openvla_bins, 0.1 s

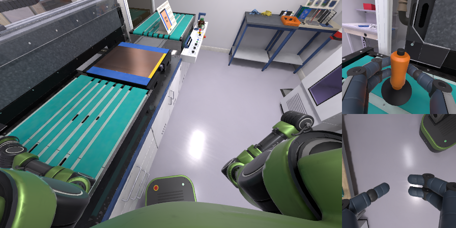R 608 226 601, 1 81 59, -92 -23 33, 30, tips 0 -24 129, 12 22 131, -12 22 131. L -946 172 584, -98 15 10, -7 -83 56, 22, tips 0 20 145, 12 -19 146, -12 -19 146. Base. Camera 842, 0 -56 -83

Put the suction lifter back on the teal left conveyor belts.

128 128 128 128 128 128 60 128 128 128 128 128 128 128 128 128 115 140 122 128 129 129 15 128 128 128 128 128 128 128 128 128 128 128 128
